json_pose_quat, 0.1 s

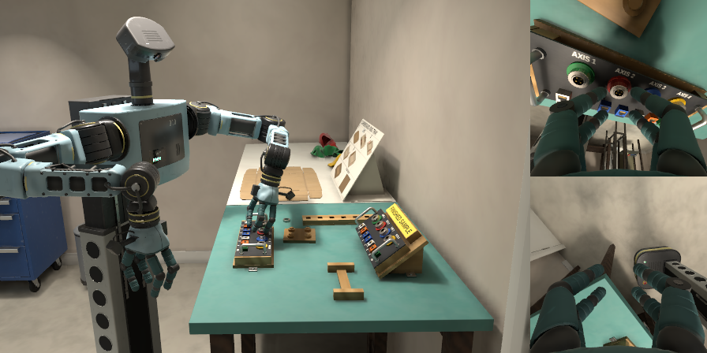R 364 -390 111, 0 0 -100, -99 11 0, 38, tips 18 -27 131, 19 27 131, -19 26 131, -19 -26 131. L 362 104 60, -21 -23 -95, 73 -69 0, 31, tips 19 23 131, 19 -24 131, -19 -23 131, -19 23 131. Base. Camera 951 -1045 561, -42 87 -26, 90 43 -3
{"right": {"position": [0.364, -0.390, 0.111], "rotation": [0.001, -0.667, 0.745, 0.000], "gripper": 0.038, "thumb": [0.018, -0.027, 0.131], "index": [0.019, 0.027, 0.131], "middle": [-0.019, 0.026, 0.131], "ring": [-0.019, -0.026, 0.131]}, "left": {"position": [0.362, 0.104, 0.060], "rotation": [0.064, 0.907, 0.390, -0.146], "gripper": 0.031, "thumb": [0.019, 0.023, 0.131], "index": [0.019, -0.024, 0.131], "middle": [-0.019, -0.023, 0.131], "ring": [-0.019, 0.023, 0.131]}, "base": [0.000, 0.000, 0.000]}

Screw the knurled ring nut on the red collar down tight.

{"right": {"index": [0.019, 0.028, 0.131], "middle": [-0.019, 0.027, 0.131]}, "left": {"position": [0.370, 0.100, 0.060], "rotation": [0.111, 0.739, 0.654, -0.122], "gripper": 0.030}}
